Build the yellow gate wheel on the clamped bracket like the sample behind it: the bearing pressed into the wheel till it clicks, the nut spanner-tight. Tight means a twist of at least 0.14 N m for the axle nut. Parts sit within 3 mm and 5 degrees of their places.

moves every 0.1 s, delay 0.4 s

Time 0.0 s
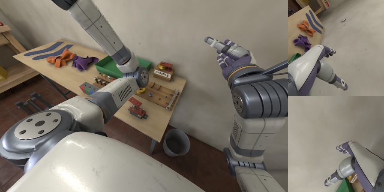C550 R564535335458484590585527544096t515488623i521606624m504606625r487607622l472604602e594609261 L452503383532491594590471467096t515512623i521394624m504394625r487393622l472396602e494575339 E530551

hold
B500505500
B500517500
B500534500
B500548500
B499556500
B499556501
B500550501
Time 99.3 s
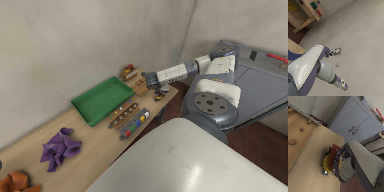C550 R532637367499600501585500552003t515533607i518558608m506545563r490543556l478541551e588557347 L346503215415491552552471580096t515512623i521394624m504394625r487393622l472396602e398575247 E453551

Rt500497500i500503500
Rt500494500i500505500
R500501500499500500500
Rt500499500i499503500m500499503r500499502l500499502
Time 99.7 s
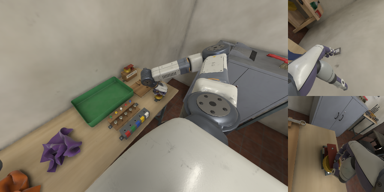C550 R531637367500600501596500527003t515534606i518558608m506545563r490543556l478541551e581558351 L346503215415491552552471580096t515512623i521394624m504394625r487393622l472396602e398576247 E453551

Rt501501500m500499506r500499504l500499504
R500499500t502496500i499506500m500500506r500499503l500499503
R500490500m500500506r500499506l501499505
R500480500m500499505
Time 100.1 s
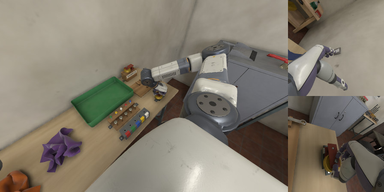C550 R531637367500600500596500527011t515528606i518563608m506545563r490543556l478541551e581558351 L346503215415491552552471580096t515512623i521394624m504394625r487393622l472396602e398575246 E453551

R500482500m500499504r500499505l501499504
R500491500r500500502l500500502
Rr500500501l500500501
Rm500500501
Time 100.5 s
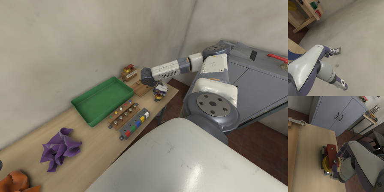C550 R531635367500600500596500527016t517525606i517569608m506544571r490541563l479540557e581558351 L346503215415491552552471580096t515512623i521394624m504394625r487393622l472396602e398575246 E453551

hold
Rt500500501i500501502
Rt501495508i500508510m499501510
Rt502483516i501521517m499509530
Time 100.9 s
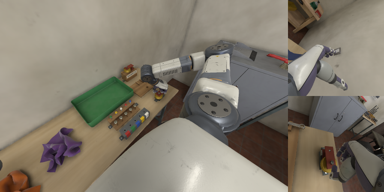C550 R531631367500600500596500527017t517524606i517569608m506543574r490540566l479539559e583557350 L346503215415491552552471580096t515512623i521394624m504394625r487393622l472396602e398575246 E453551

Rt501472515i505530513m499536545
Rt500471507i505525504m501560537
Rt497482501i504509500m501543519
Ri503504499m501527502
Rt498497500m500511500
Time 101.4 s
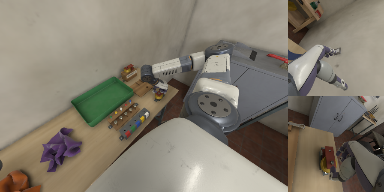C550 R531631367500600500596500527030t518517616i517580620m505544588r490540566l479539559e583557350 L346503215415491552552471580096t515512623i521394624m504394625r487393622l472396602e398575246 E453551

Rm500507500
Ri500501500m500502500
hold
R500493502
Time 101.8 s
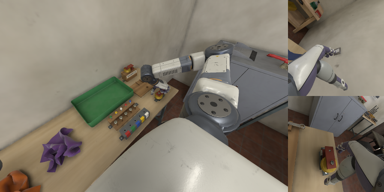C550 R531631367500600500596500527096t516489623i523603625m506599626r490540566l479539559e583557350 L346503215415491552552471580096t515512623i521394624m504394625r487393622l472396602e398575246 E453551

R499478508500498500500
R498474521500494499500t500515501i500485501m500490499
R496487538500489499500t500516501i500484501m500488499
R495504551501486498500t500514500i500487500m500488500
R494512557501485498500t499512500i500488500m500487501
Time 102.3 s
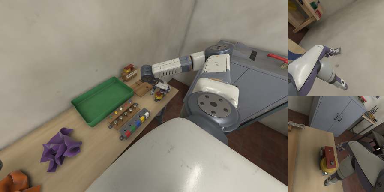C550 R531631367500600500596500527096t515488623i524606624m506606626r490540566l479539559e583557350 L346503215415491552552471580096t515512623i521394624m504394625r487393622l472396602e398575246 E453551

R493513557501485498500t500515500i500487500m500488500
R494513557502484499500t500515500i500488500m500488500
R494512556502484499500t500511500i500488500m500488500
R494513557502484499500t500509500i500489500m500488500
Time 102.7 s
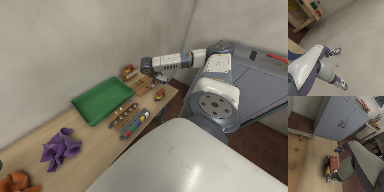C550 R530625380501600500592499539073t515504624i523590625m506594625r490540566l479539559e582556351 L346503215415491552552471580096t515512623i521394624m504394625r487393622l472396602e398575247 E453551

R494513557502484498500t500507500i500495500m500488500
R494514557502484498500t500502500i500496500m500495500e479502509
R495511547502487499500t500499500i500499500m500499500
R497505526502493500500t500504499i500496499m500498499l500500499
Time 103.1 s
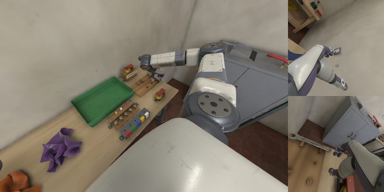C550 R528630403503600502582496557040t515520624i523574625m506578625r490540566l479539559e577557354 L346503215415491552552471580096t515512623i521394624m504394625r487393622l472396602e398575246 E453551

R499502508t500502500i500499500m500498500l501500500
Rt500503500i500499500m500498500l501500500
Rt500499500i500501500l500500501
hold
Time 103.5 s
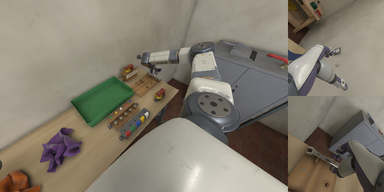C550 R525635424505600504569494573027t515525624i523567625m506569625r490540566l479539559e568558357 L346503215415491552552471580096t515512623i521394624m504394625r487393622l472396602e398575246 E453551

Rt500499500
hold
R500501500
hold
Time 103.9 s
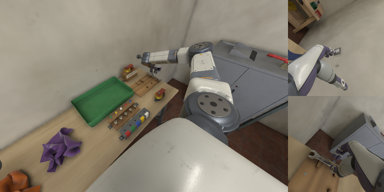C550 R525635426505600505567493574023t515528624i523566625m506566625r490540566l479539559e567558358 L346503215415491552552471580096t515512623i521394624m504394625r487393622l472396602e398575247 E453551

hold
hold
R501509500
R501518500500501500500
R501522500
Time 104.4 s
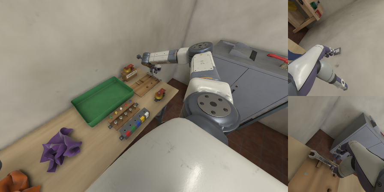C550 R525635426505600505567493574024t515527624i523566625m506566625r490540566l479539560e567559357 L346503215415491552552471580096t515512623i521394624m504394625r487393622l472396602e398575246 E453551

R500517500
R500509500
R500503500
hold
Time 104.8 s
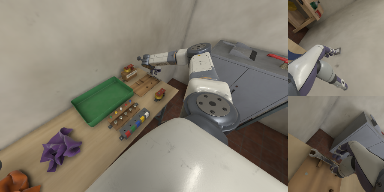C550 R525640426505600505568493573024t515527624i523566625m506566625r490540566l479539560e566560358 L346503215415491552552471580096t515512623i521394624m504394625r487393622l472396602e398575247 E453551

hold
hold
R500500500
hold
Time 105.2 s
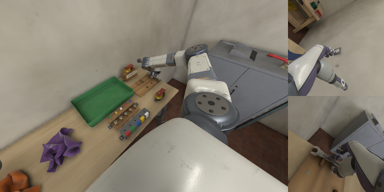C550 R525643426505600505568493573024t515527624i523566625m506566625r490540566l479539560e565561358 L346503215415491552552471580096t515512623i521394624m504394625r487393622l472396602e398575246 E453551

R500499500
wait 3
Rt500504500i500496500m500495500
hold
Rt500504500i500496500m500495500
Rt500504500i500496500m500495500
Ri500496500m500495500
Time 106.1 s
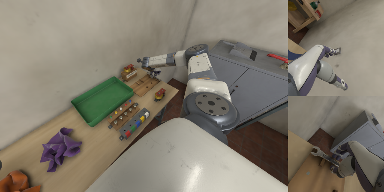C550 R525643426505600505568493573024t515527624i523566625m506566625r490540566l479539560e565561358 L346503215415491552552471580096t515512623i521394624m504394625r487393622l472396602e398575246 E453551

Rt500504500i500496500m500495500
Rt500499500i500496500m500500499
Rt500502499i500501500m500499499
Rt500509498i499498499m500496498r500500499l500500499
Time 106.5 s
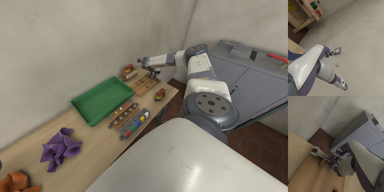C550 R525643426505600505568493573014t515532624i524561625m506560625r490540566l479539560e565561358 L346503215415491552552471580096t515512623i521394624m504394625r487393622l472396602e398575246 E453551

Rt501515495i499495498m500493497r500500497l501500497
Rt502517494i499492497m500491496
Rr500500497l501500497
Rt501515495m499490496r500500497
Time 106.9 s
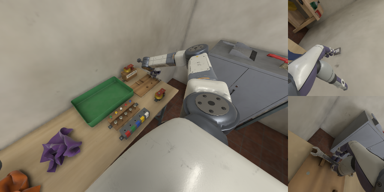C550 R525643426505600505568493573012t515531624i524558625m506558625r490540566l479539560e565561358 L346503215415491552552471580096t515512623i521394624m504394625r487393622l472396602e398575246 E453551

Rl500500498
Rm499491496r500500497l500500498
hold
Rt501516495r500501497l500501498
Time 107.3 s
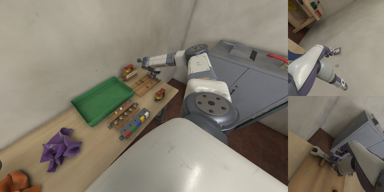C550 R525643426505600505568493573008t516534624i524558625m507557625r490540562l479539556e565561358 L346503215415491552552471580096t515512623i521394624m504394625r487393622l472396602e398575246 E453551

R500499500
R500492500
R500483499500499500500r499501499l500501498
R499473496500493500500
R499469492500485500500
R497475488500475500500r500501499l500501499
